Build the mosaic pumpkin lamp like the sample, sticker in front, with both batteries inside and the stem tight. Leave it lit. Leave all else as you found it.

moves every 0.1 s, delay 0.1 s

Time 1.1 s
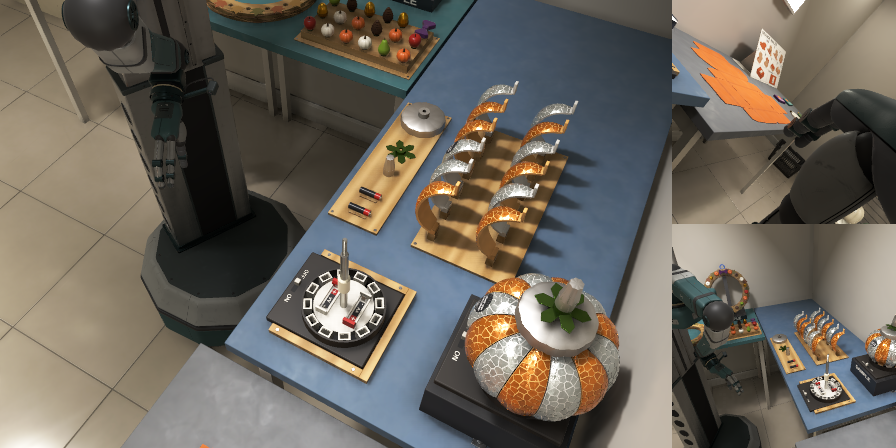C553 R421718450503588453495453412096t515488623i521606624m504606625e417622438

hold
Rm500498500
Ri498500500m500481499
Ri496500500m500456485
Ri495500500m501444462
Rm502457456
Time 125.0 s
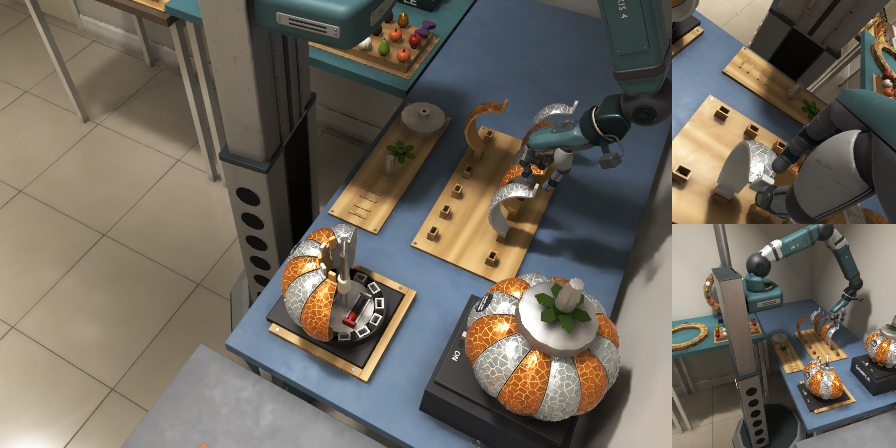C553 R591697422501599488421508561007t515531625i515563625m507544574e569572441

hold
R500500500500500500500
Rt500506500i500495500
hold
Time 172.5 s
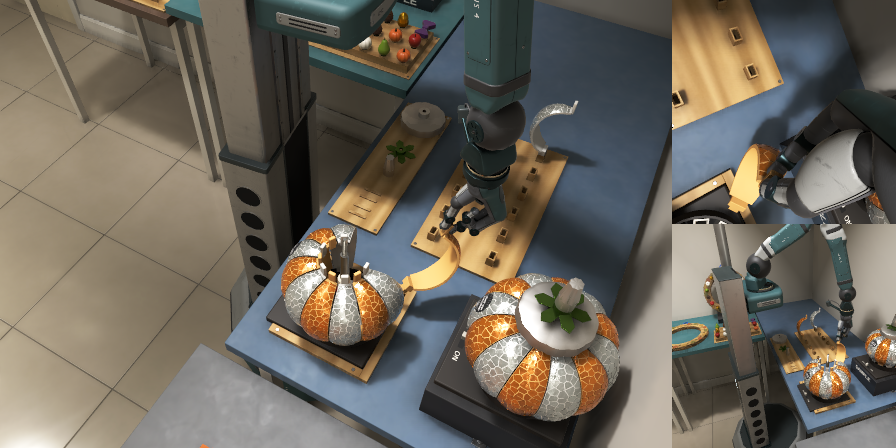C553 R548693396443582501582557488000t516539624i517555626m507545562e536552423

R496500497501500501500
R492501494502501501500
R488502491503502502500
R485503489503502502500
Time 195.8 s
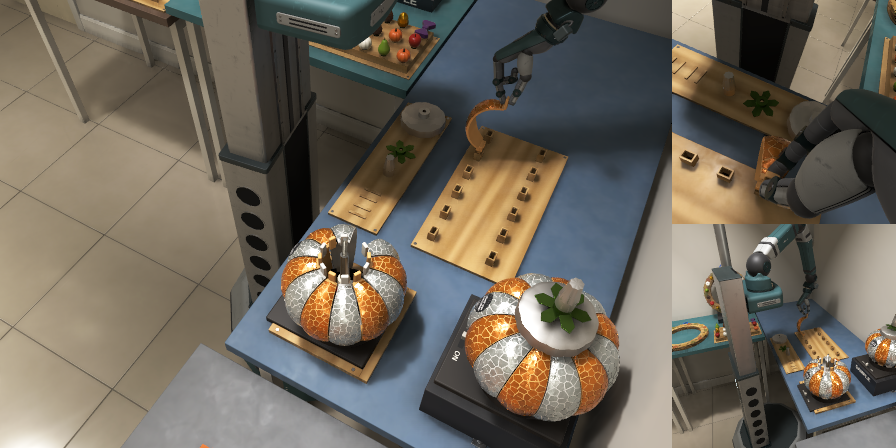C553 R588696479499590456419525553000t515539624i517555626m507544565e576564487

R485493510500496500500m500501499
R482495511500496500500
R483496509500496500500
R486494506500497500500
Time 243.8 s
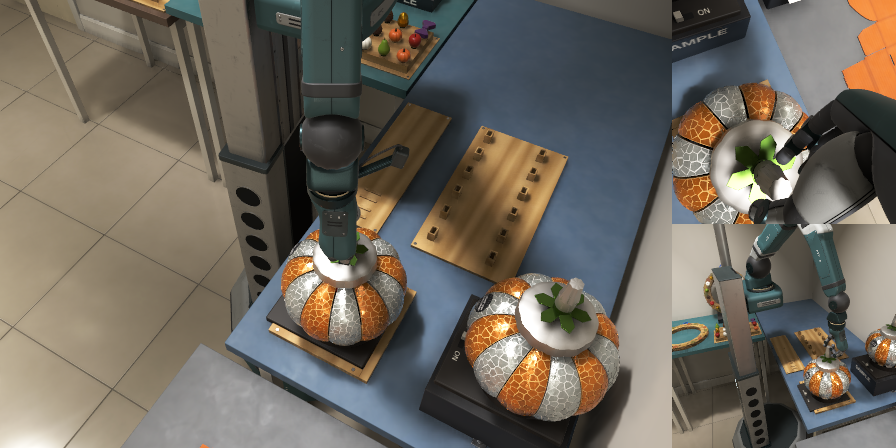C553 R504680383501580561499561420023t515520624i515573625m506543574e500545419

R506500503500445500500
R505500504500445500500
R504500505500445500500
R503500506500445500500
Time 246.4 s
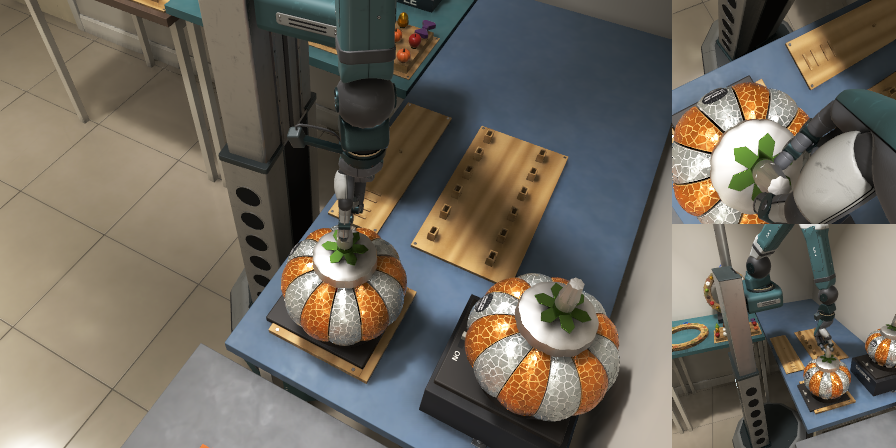C553 R504680385484580442522560577014t514526624i515567625m507543569e507539425

R505500497499553500500m500500497
R505500495499556500500
R504500494500556500500t502508498m500500497
R503500494500556500500
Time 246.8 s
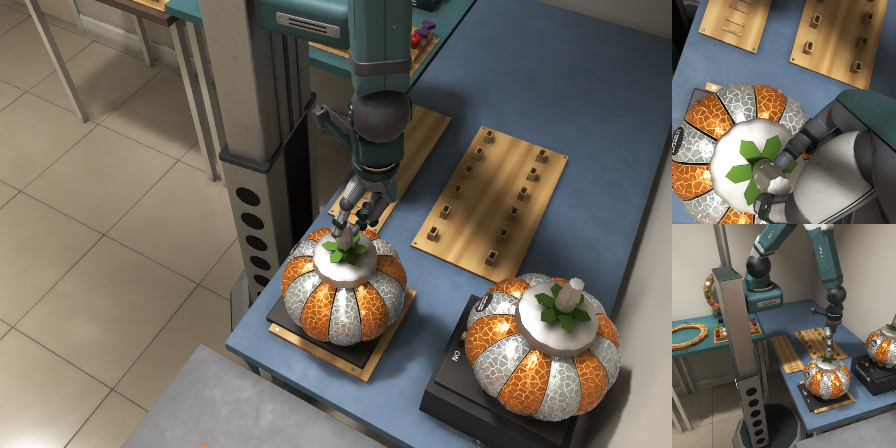C553 R505680384447580472570560538014t514526624i515567625m507543565e509541423

R501500493499556500500
R500499494499556500500m500501499
R498499494500556500500
R497500494500556500500
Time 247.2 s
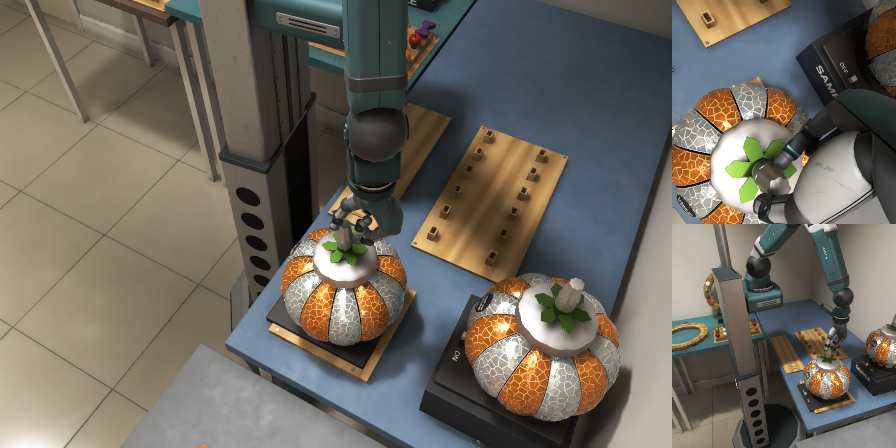C553 R505680384444580521575560472015t514526624i515567625m507544564e508544421

R496500495500555500500
R495499496500555500500
R495499498500555500500
R494500499500556500500
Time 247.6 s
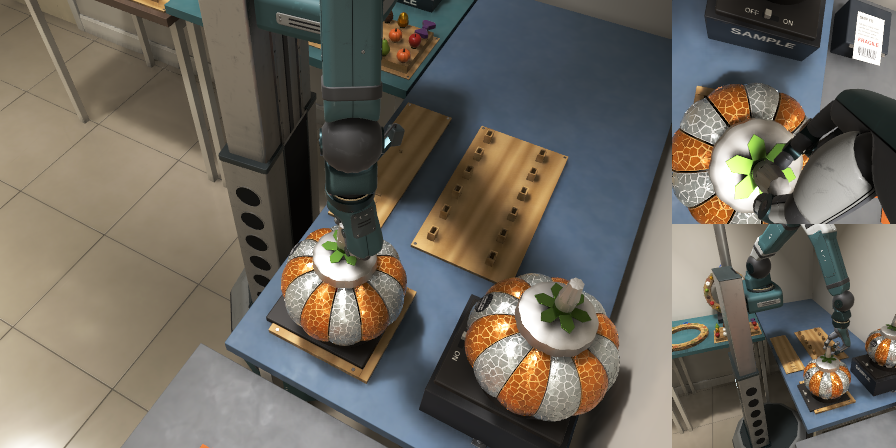C553 R504681383479580557528561426015t514526624i515567625m507544563e503546419

R494500500500556500500
R494499502500556500500
R494499503500555500500t503509498m500501499
R495500504500555500500
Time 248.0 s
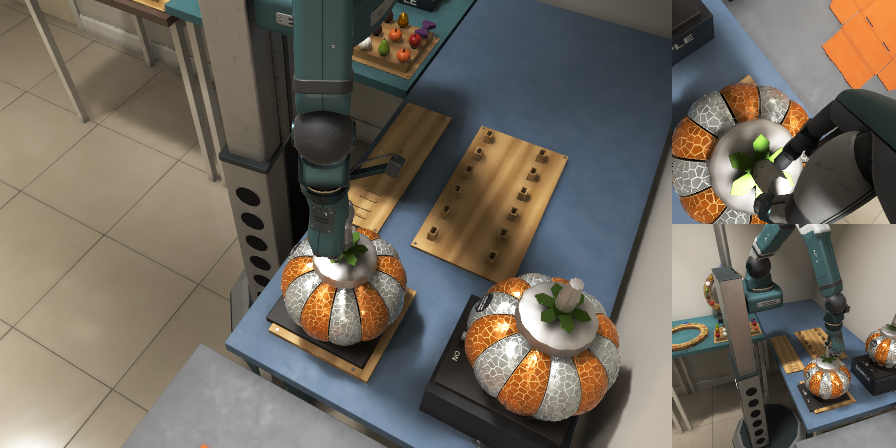C553 R504680383528580553463560429015t514526624i515567625m507544563e499544420

R496500505500556500500
R497499506501556500500
R499500506501556500500
R500500506501556500500
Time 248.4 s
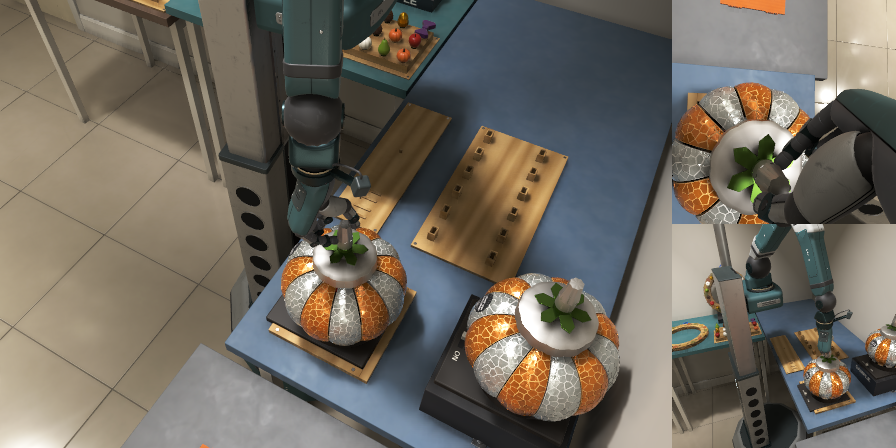C553 R503681384559580514422560481015t515526623i515567625m507545562e497542423

R501499507500555500500
R503500506500555500500
R504500505501556500500
R505499504501556500500
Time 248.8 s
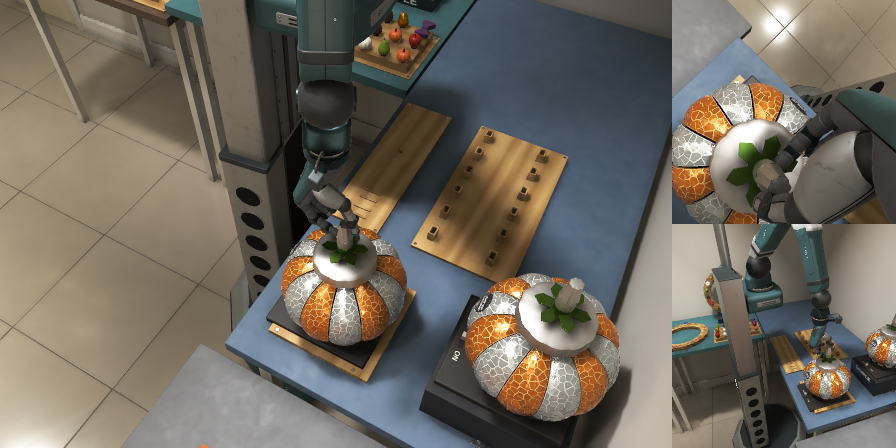C553 R503681385549580465435560546015t515526623i515567625m507545562e499539425

R505500503500549500500
R504500502500538500500
R502499501500525500500t501504499i501496499
R501500500500512500500t499500500i500501500
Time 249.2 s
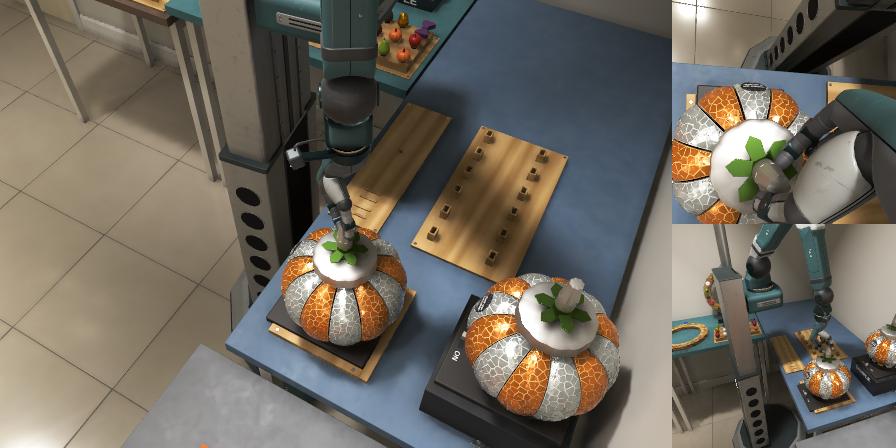C553 R504681385517580443477560577015t516527623i515567625m507545562e503539426

R500500500t500498500i500502500
Rt500497500i500503500
R499500500499493500500
R498500500499482500500
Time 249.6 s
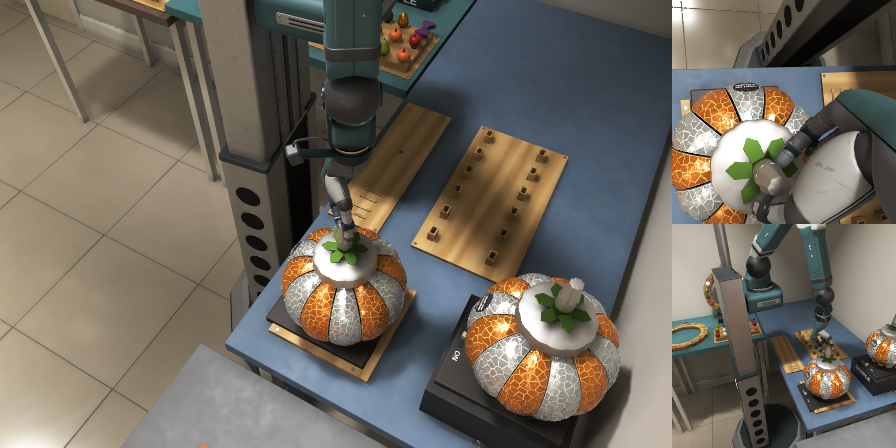C553 R504681385515580442481560578019t515524624i515570625m507545562e504539426

R496500499500468500500t500499500i500501500m500499502
R495499497500455500500t500498500i500502500m500498507
R495500495500448500500
R497500494500445500500t500498501m500500506
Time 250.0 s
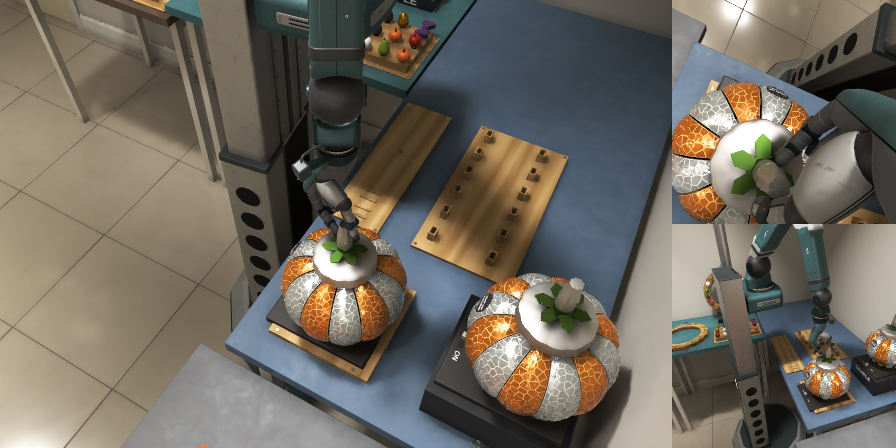C553 R503680385543580458443560556020t515523624i515572625m507544566e501539426

R498500494500444500500m500500505
R499500494500444500500m500500504
R500500494500444500500t500499500m500500503
R502500494500445500500
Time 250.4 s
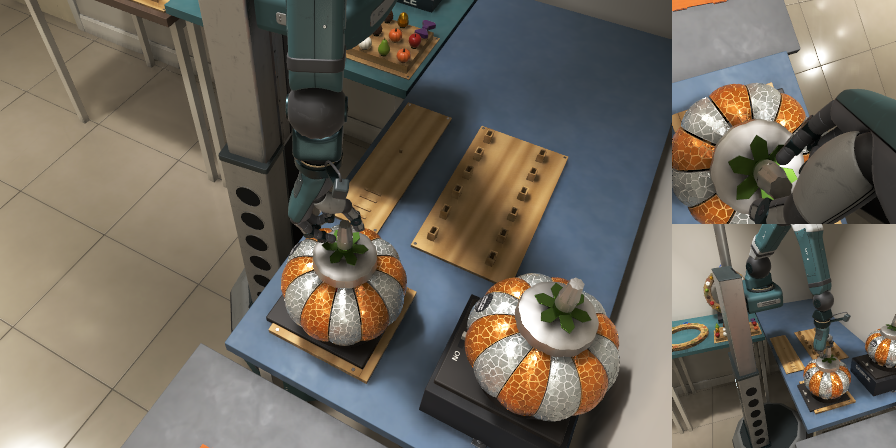C553 R503681384560580505420560494022t515521624i515573625m507543573e497541424

R503500494500445500500m500500501
R504500495500444500500
R505500497500444500500
R506500497499445500500
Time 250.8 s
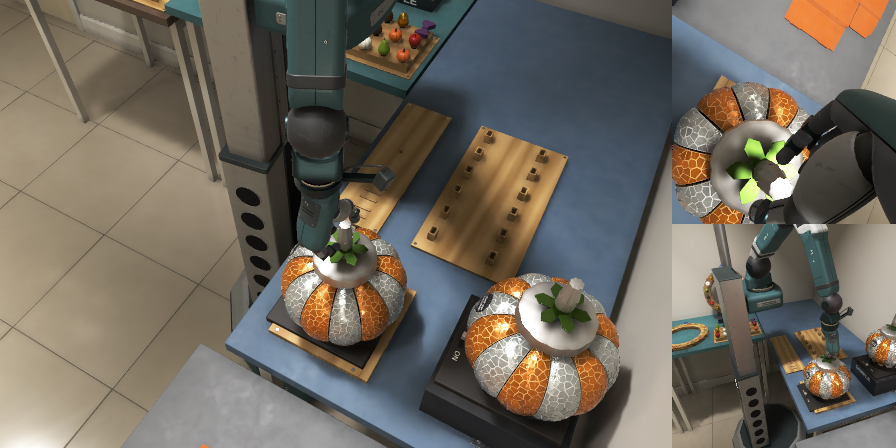C553 R504681383536580548452561437023t515520624i516573625m507543574e497543421

R506500498499445500500
R507500500500445500500
R507500502500445500500
R506500503500445500500
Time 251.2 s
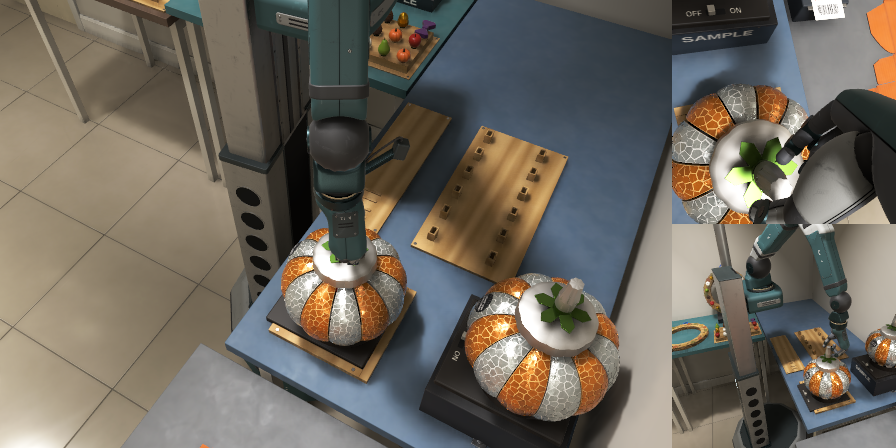C553 R505681383489580559515560422023t515520624i516573625m507543574e501545419

R505500503500444500500
R504499504500445500500
R503499506500445500500
R502500507500444500500
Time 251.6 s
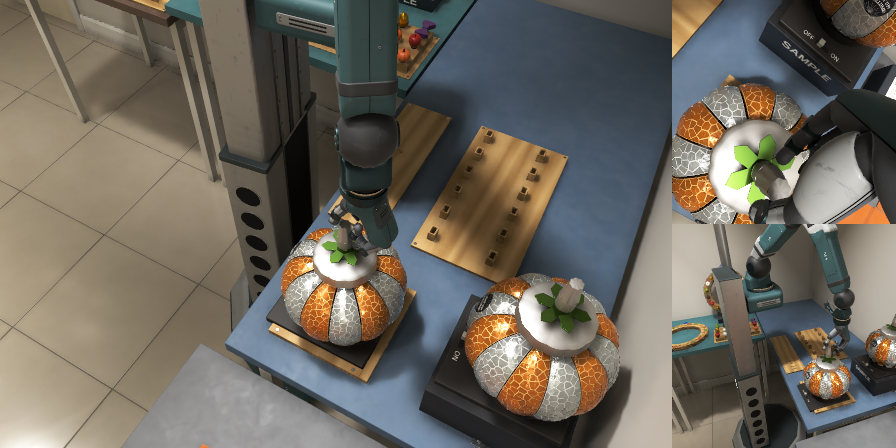C553 R505680383448580530569560459023t515520624i516573625m507543574e506545420

R501500507501444500500
R500500506501445500500
R498500506500445500500
R497500506500444500500
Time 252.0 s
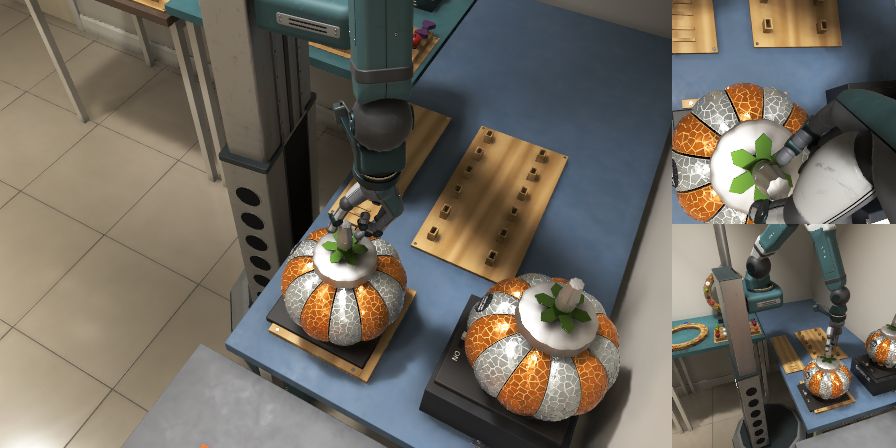C553 R505681384443580481576560525023t515520624i516573625m507543574e509543422

R496500505500444500500
R495500504500445500500
R495500503500451500500t500505500i499497500
R496500501500462500500
